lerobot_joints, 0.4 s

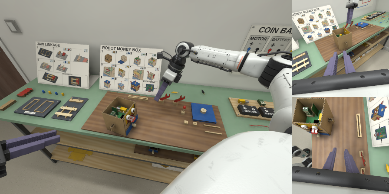R joints 74 75 -77 86 -78 73 -19, 496 -423 128, 21 31 -93, 47 -86 -18, 28. L joints 52 43 -56 93 -70 51 -54, 522 34 175, 15 -88 -46, -98 -17 1, 20. Torso joints 379. Base. Head -39 40. Camera 136 -53 558, 60 -48 -64, -63 -78 0
{"right_j1.pos": 74.2, "right_j2.pos": 75.3, "right_j3.pos": -76.7, "right_j4.pos": 86.1, "right_j5.pos": -77.8, "right_j6.pos": 72.8, "right_j7.pos": -19.1, "right_grip.pos": 22, "left_j1.pos": 52.3, "left_j2.pos": 43.2, "left_j3.pos": -56.3, "left_j4.pos": 93.5, "left_j5.pos": -69.5, "left_j6.pos": 51.2, "left_j7.pos": -54.0, "left_grip.pos": 16, "t1.pos": 379.0, "forward.pos": 0.0, "left.pos": 0.0, "turn_left.pos": 0.0, "pan.pos": -38.7, "tilt.pos": 40.1}

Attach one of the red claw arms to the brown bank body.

{"right_j1.pos": 81.3, "right_j2.pos": 65.1, "right_j3.pos": -79.7, "right_j4.pos": 73.2, "right_j5.pos": -89.6, "right_j6.pos": 87.5, "right_j7.pos": -24.7, "right_grip.pos": 22, "left_j1.pos": 46.2, "left_j2.pos": 43.9, "left_j3.pos": -51.9, "left_j4.pos": 89.4, "left_j5.pos": -61.7, "left_j6.pos": 54.3, "left_j7.pos": -67.3, "left_grip.pos": 16, "t1.pos": 379.4, "forward.pos": 0.1, "left.pos": 0.0, "turn_left.pos": 0.0, "pan.pos": -38.7, "tilt.pos": 40.1}
